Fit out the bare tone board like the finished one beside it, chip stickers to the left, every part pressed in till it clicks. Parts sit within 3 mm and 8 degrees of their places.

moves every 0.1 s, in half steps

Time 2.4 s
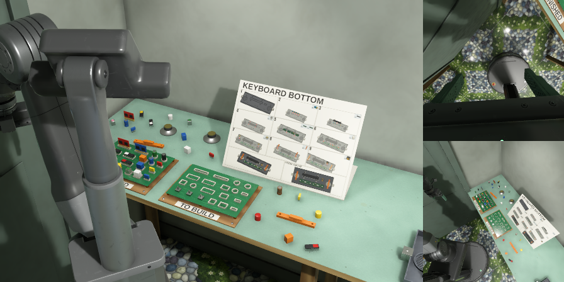C535 R366689515500600500593500536110e417588450

R501498498
B501501497
B505502489
B509504479
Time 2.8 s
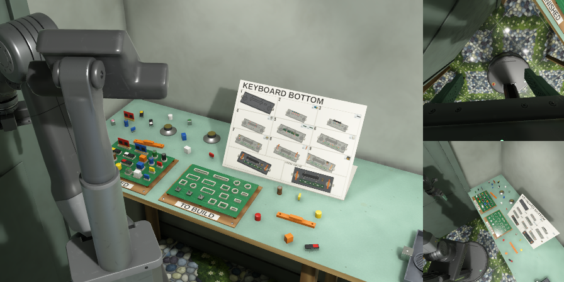C535 R367689517500600500594500534110e416587451

B514505468
B518507458
B522508449
B526509441
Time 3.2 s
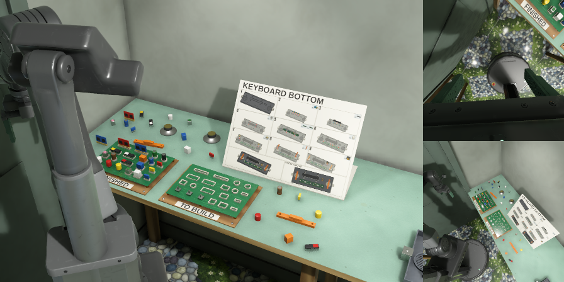C535 R376689533500600500598500521110e416587460

B529510434
B531511429
B532512425
B533512422
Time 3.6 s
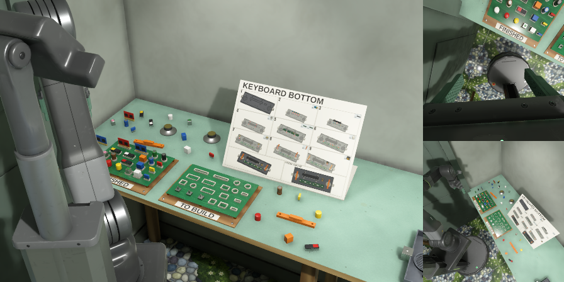C535 R394689557500600500600500499110e417588477

B534512421
R503500500 B534512422
B533511424
B532511427
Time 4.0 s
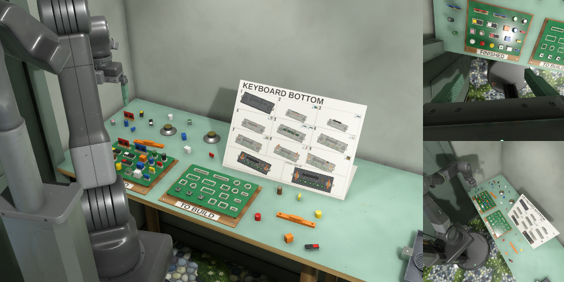C535 R419689578500600500597500476110e422588494

B529510432
B526510438
B523509446
B520507454
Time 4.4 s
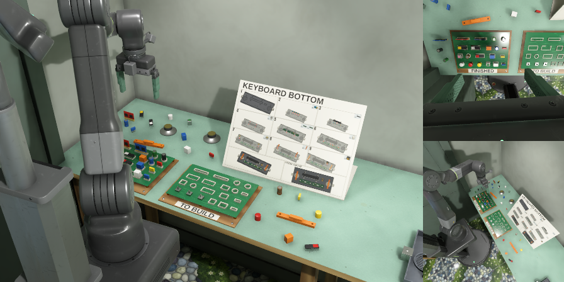C535 R441689589500600500591500459110e430588507

B516506464
R501498496 B511504474
B506503485
hold
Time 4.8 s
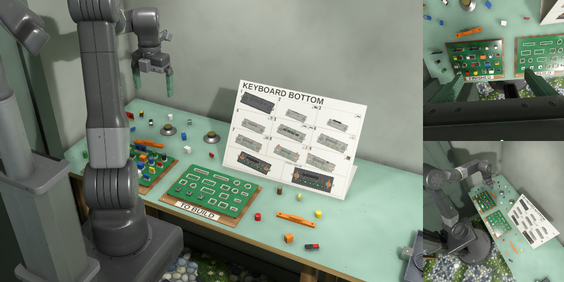C535 R450689592500600500588500452110e434587512

hold
hold
hold
R494500519500498500460
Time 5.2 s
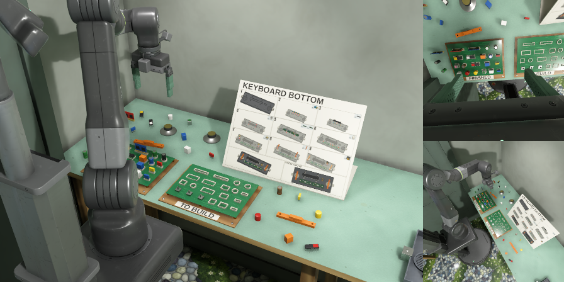C535 R450689593500600500588500453110e434588512

R486500544500496500460
R474502576500492500460
R468506602500488500460
R463512616500484500460
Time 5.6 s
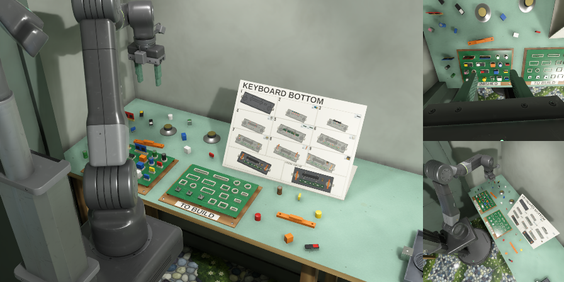C535 R444690611500600499591500459047e432592525

R460518619502482501471
R462524618502480501500
R464530615502480501500
R464538612503480500500
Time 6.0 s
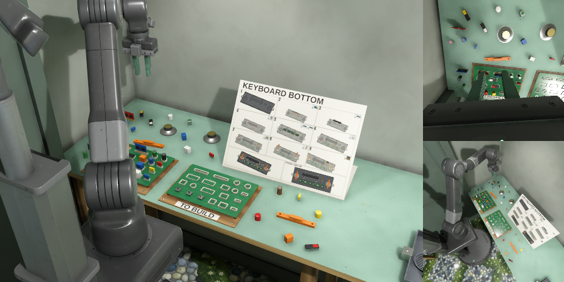C535 R435696637500600499596500473028e428606547

R465548607503478500500
R468562602502478501500
R471574594502478501500
R475586584503478500500
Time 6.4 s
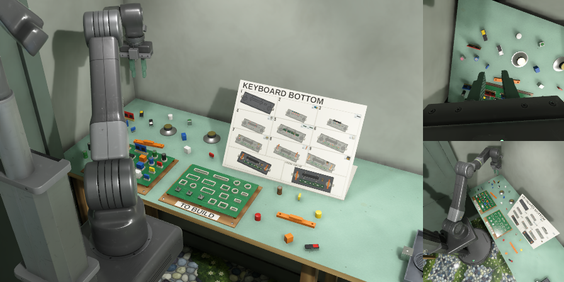C535 R428711659500600499599500489028e423627567

R477596573503480500500
R481606555502482501500
R486614544502482501500
R492612528501484498500
